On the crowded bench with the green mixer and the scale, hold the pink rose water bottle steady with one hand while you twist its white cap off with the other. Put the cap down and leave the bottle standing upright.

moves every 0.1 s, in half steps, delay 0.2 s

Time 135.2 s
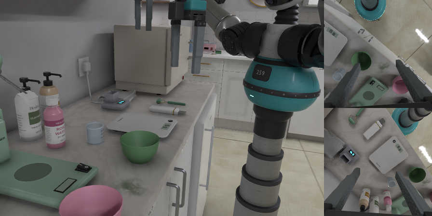C518 R488510492501600500548500412080e529472540 L518527405500600500547500412080e576479371

hold
R491510485498502506500
R478528465497508514500e482518497
R466544445495512522500e468530493
R458554433494514526500e464532487
R454558427494514530500e463530480
R452560422493516534500
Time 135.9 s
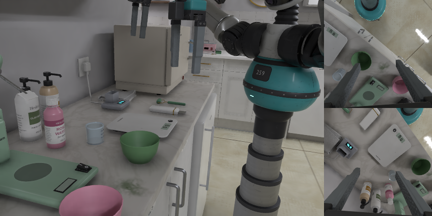C518 R482517483489599498542503409080e525475539 L518527405500600500547500412080e576479371

R448560421491516533500
R447562422491516533500
R449562425491516533500
R450562426493516534500
R448564427493516534500
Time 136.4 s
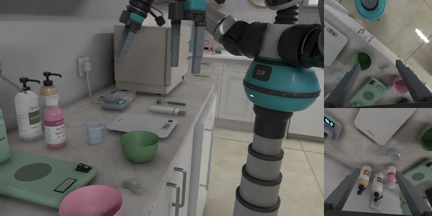C518 R469534462459591495526507404080e517479530 L518527405500600500547500412080e576479371

R447564429491516533500e464528425
R445564434491516533500e464538418
R446566437493516534500
R446566441493516534500e472560415
R447564450493514532500e477574430
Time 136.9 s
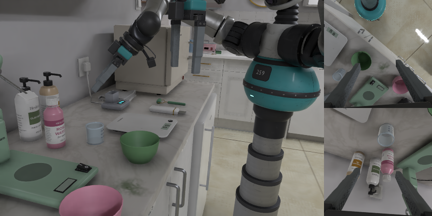C518 R455551443434575498509505400080e507484510 L518527405500600500547500412080e576479371

R451560467494512526500
R456552480496508520500
R471534490497504512500
R488514497
R495500502
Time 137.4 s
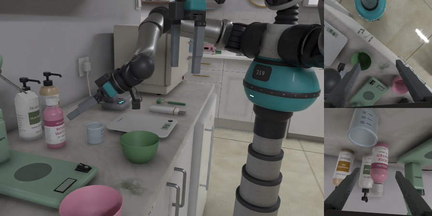C518 R443568432419558503497500400080e502501491 L518527405500600500547500412080e576479371

hold
hold
hold
R485514500
R468528500502500501500
R455536499
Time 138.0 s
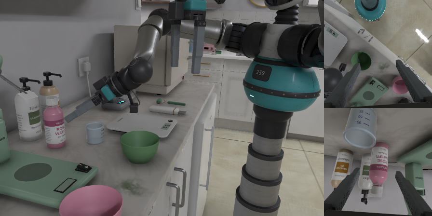C518 R441569432418557502497500400080e502502489 L518527405500600500547500412080e576479371

R451536499
R454534501
R459530500
R465524501
R473520502
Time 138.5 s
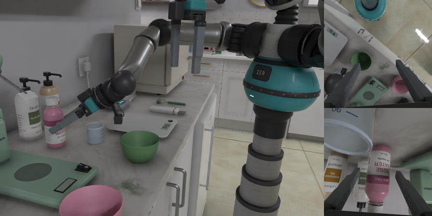C518 R429578432418557503497501400080e502511485 L518527405500600500547500412080e576479371

R487510501
R496502500
hold
R500500500500500500460
R500500500500500500460
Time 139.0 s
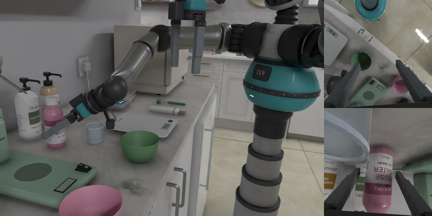C518 R424582432418557503497500400080e503515482 L518527405500600500547500412080e576479371

R500500500500500500460
R500500500500500500460
R500500500500500500460
R500500500500500500490
R502490501500500500490 L496498500500502500472
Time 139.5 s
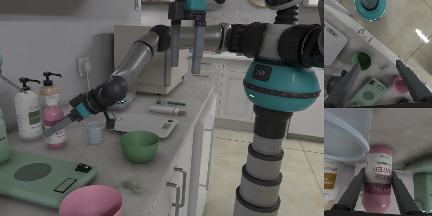C518 R424582432418557503497500400053e503515482 L518527405500600500547500412080e576479371

R503472499500500500490 L488496502
R503450497500498500500 L482494501500504500500
R511438494500496500500 L478494500500504500500
R525432486500488500500 L476494501500504500500
R544430477500480500500 L473492502500506500500
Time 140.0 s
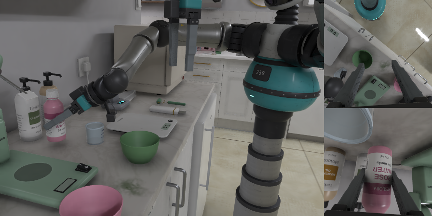C518 R425575432418557502498500400053e502511484 L515526405501600500545500411057e574479373

R562438469500472500500 L471492501499506502500
R576450462500470500500 L470494501499506502500
R585468457500470500500 L467494502500506500500
R592482454500468500500 L463494500500508500500
R594490454500468500500e506476511 L463496500499508502500
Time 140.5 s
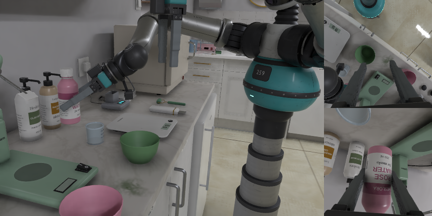C518 R441559424420557483521500402053e503498494 L508524405500600500540500408052e568480378

R594494454500468500500 L465498501499506502500
R597500453500468500500 L468500500499506502500
R594502454500468500500 L470504501497506501500
R591502457500470500500 L471506501498506499500
R585502461500472500500 L474506500500506500500
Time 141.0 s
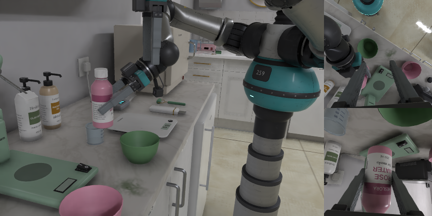C518 R467557412428557460549500413053e504493497 L498523405500600500534500406052e561481386

R572502467501476498500 L478506500
R561502473501480498500 L480508501499504502500
R542500481500486500500 L487506501
R519500490 L493504501500502500500
hold
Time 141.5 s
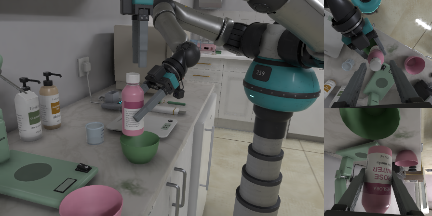C518 R487557403440558445568500426053e504492494 L492525405500600500529500404052e556484393

L500500500
hold
hold
L498512499
L497526497
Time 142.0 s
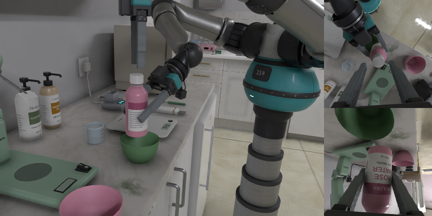C518 R488557403440558444568500427053e504492493 L491526405500600500529500404052e555484394

L499534497
L499532497499500502500
L500526500
L500518500
L500510500
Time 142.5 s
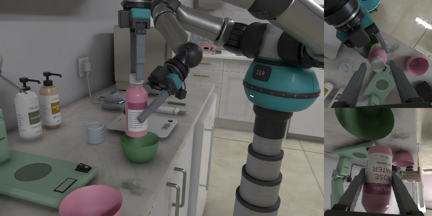C518 R488557403440558444568500427053e504492493 L491533405499600500529500404052e555487391

hold
hold
R502500501 L502500501500500500460
L500500500500500500460
L500500500500500500460
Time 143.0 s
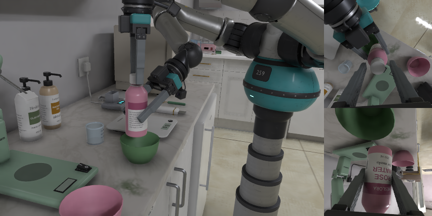C518 R488557403440558444568500427053e504492493 L491535405499600500529500404052e556488390

L500500500500500500461
hold
hold
L500500500500496500500
L500500500500472500500
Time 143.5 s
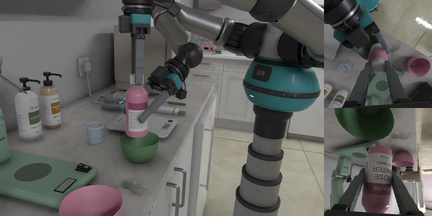C518 R489558403440558444568501427053e504492493 L491535405499600500529500404030e556488390

L500500500500444500500
L500498500500416500500
L500498500502398501500e503486503
L500498500502390501500
R500498500 L501500498502390501500
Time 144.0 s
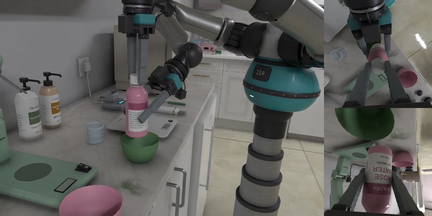C518 R488558403440558444569501427053e504492493 L491535405500600500570500429030e555487390

L500500500501390503500
L500498500501390503500
L500500500501390503500
L498500499499390502500
L498500499499390502500
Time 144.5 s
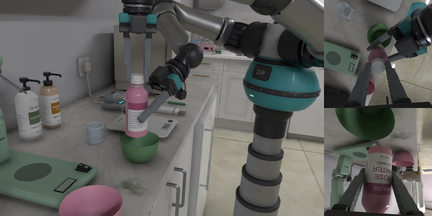C518 R488557403440557444568502427053e504492492 L491534405500600500597500524030e556485391

L498500499499390502500e508486506
L501498498498390504500
L499498497498390504500
L499500497499390502500
L499500497499390502500
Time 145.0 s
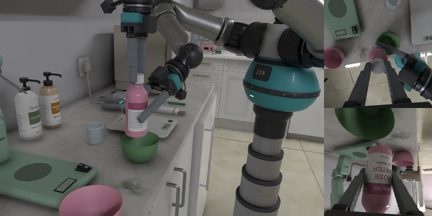C518 R488557403440557444568501427053e504492493 L491534405500600500528499596030e557482393

L499498497497390503500
L499498497497390501500
L499500497497390501500e504484512
L499500497497390501500
L501500498497390501500
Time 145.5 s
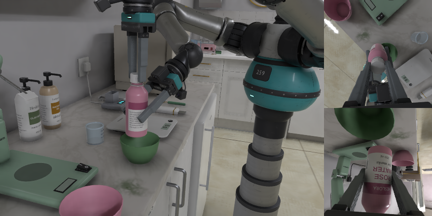C518 R488557403440557444568500427053e504492493 L491534405500600502432499573030e557480394

L502500496497390501500
L500500496498390499500
L499500497498390499500e498502506
L501498498498390499500
L501498498498398499500
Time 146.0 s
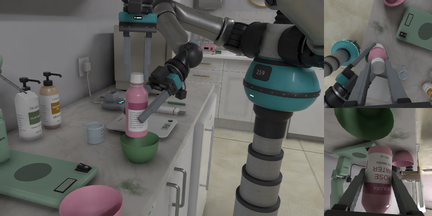C518 R488557402440558444568500427053e504492493 L491534405499600501402500478030e558477397

L501490498498436499500
L501482498500478500500
L501486498500496500500
hold
hold
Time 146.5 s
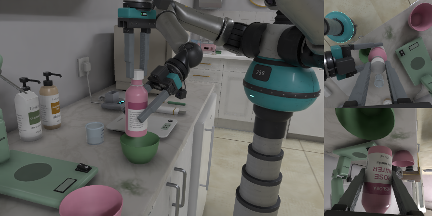C518 R488557403440558445568501427053e504492493 L491532405500600500432500427030e558476398

hold
L500482500
R497500503498502499500 L499468497500502500500
R476500512498508499500 L493478484500510500500
R452498522500516500500e501496509 L485502472500520500500
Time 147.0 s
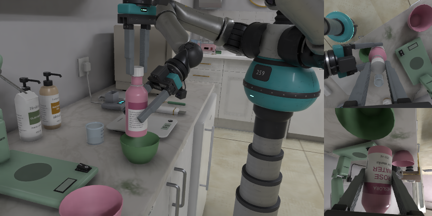C518 R488557403440558445568501427053e504492493 L491529405500600500432500427030e558476399

R431498530500522500500e501494513 L482536471500528500500
R421496535500524500500 L486564477498532499500
R409496543500530500500 L490580481498534499500
R401496546499532502500 L493584486500536500500
R399500547499532502500 L494586489500538500500
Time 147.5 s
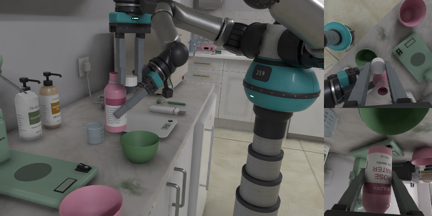C518 R472557410431558456554500416053e504492496 L487537398500600500417500444030e555482398

R400502548500534500500 L496586494500536500500
R402508549500534500500 L498586495500536500500
R406516546500532500500 L498586495500536500500
R408532545500534500500 L499588497500536500500e493552480
R416546541499534502500 L498586499499536502500
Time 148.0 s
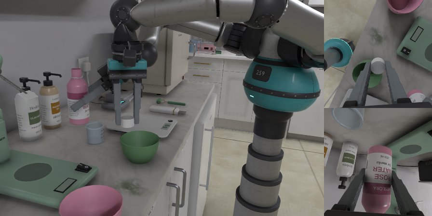C518 R444559423421558480524500403053e503496496 L486561396500600500403500476030e553491392

R437560533499530502500 L499584497499532502500
R458566524499524502500 L501578498500526500500
R476564512 L500568500500516500500
R488556502500502500500 L500556500
R497542501 L500542500
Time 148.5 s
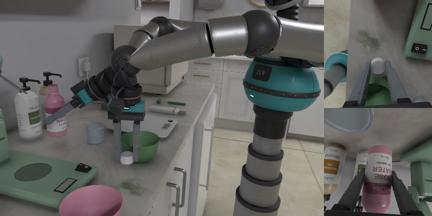C518 R425574432418557502497500400053e502509486 L486584395500600500400500505030e551505389

R500528500 L500528500
R500514500 L500514500
hold
hold
L502502501
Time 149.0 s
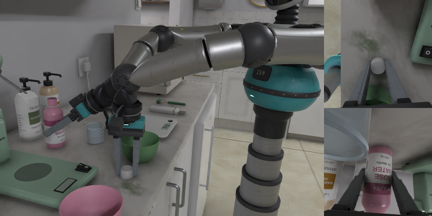C518 R424582432418557502497500400053e503516483 L486591395499600500400499506030e550511390

R501504498498500499528 L502500501501500498518
hold
hold
hold
hold
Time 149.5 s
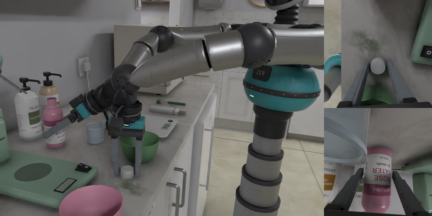C518 R424582432418557502497499400069e503516483 L486592395500600500400500506046e550511390

hold
R504498502 L498496499
R520486499 L500480500
R537468500 L500460500
R550452499 L500444500
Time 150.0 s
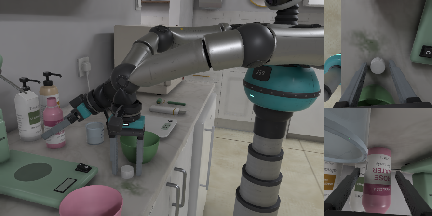C518 R425582432418557502497499400080e503516483 L486591395500600500400500506048e550511390

R557440497e500446522 L500434500
R555430497e504440517 L500428500
R552424500 L500426500
R541426500 L500432500
R530438499 L501444498
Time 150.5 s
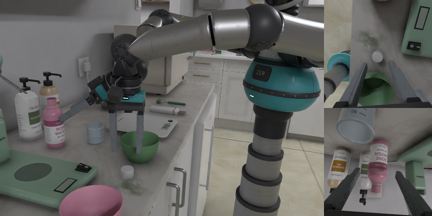C518 R439566432418557501498499400080e502503489 L486574395500600500400500506048e551502389

R516464498 L501470498
L500490500
hold
hold
hold
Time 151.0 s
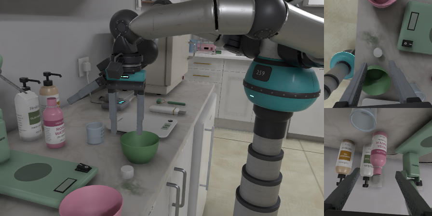C518 R445555432418557502497499400080e504494492 L486564395500600500400500506048e553496390

hold
R500500500
hold
hold
hold
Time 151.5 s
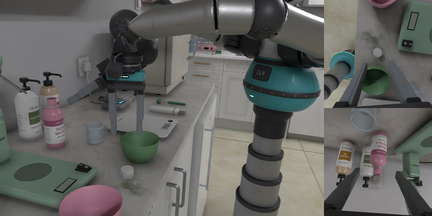C518 R445555431418557502497499400080e504495492 L486564395500600500400500506048e553497390

hold
hold
hold
hold
hold
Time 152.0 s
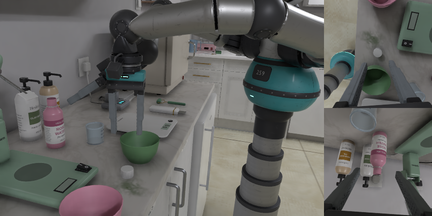C518 R445555431418557502497499400080e504494492 L486564395500600500400500506048e553497390

done
